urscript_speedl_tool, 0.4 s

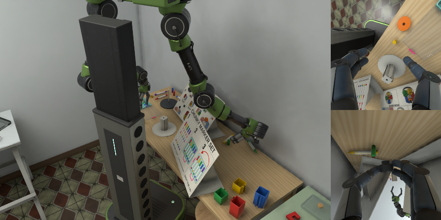R 378 1056 1250, -53 75 39, -60 0 -80, 25, tips 0 -22 145, 12 21 146, -12 20 146. L -179 1000 1557, -11 96 -24, 41 27 87, 79, tips 0 49 145, 12 -48 147, -12 -47 147. Base. Camera 1169, -2 56 83, 100 3 0

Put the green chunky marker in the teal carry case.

speedl(in_tool([0.001, -0.001, 0.000, 0.00, 0.00, 0.00]), a=5) # right
rq_move(234) # right
set_thumb([0.000, 0.000, 0.000]) # right
set_index([0.000, 0.000, 0.000]) # right
set_middle([0.000, 0.000, 0.000]) # right
speedl(in_tool([0.000, 0.001, 0.000, 0.00, 0.00, 0.00]), a=5) # left
rq_move(94) # left
set_thumb([0.000, 0.000, 0.000]) # left
set_index([0.000, 0.000, 0.000]) # left
set_middle([0.000, 0.000, 0.000]) # left
set_base([-0.002, -0.002, 0.048])
